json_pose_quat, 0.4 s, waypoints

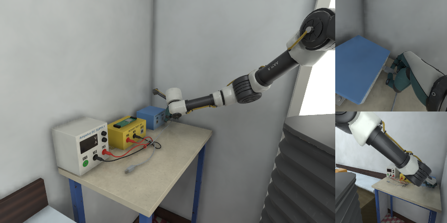R 279 -742 28, 22 -23 -95, -61 -79 5, 3, tips 18 33 107, 18 59 109, 6 45 63, -10 42 56, -22 42 51. Camera 545 250 442, -24 -91 -33, -97 24 4
{"arm": {"position": [0.279, -0.742, 0.028], "rotation": [0.076, 0.935, -0.316, 0.141], "gripper": 0.003, "thumb": [0.018, 0.033, 0.107], "index": [0.018, 0.059, 0.109], "middle": [0.006, 0.045, 0.063], "ring": [-0.010, 0.042, 0.056], "little": [-0.022, 0.042, 0.051]}}

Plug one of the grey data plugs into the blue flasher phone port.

{"arm": {"position": [0.284, -0.746, 0.028], "rotation": [0.076, 0.935, -0.315, 0.141], "gripper": 0.000, "thumb": [0.020, 0.051, 0.096], "index": [0.022, 0.041, 0.097], "middle": [0.006, 0.044, 0.063], "little": [-0.021, 0.041, 0.051]}}
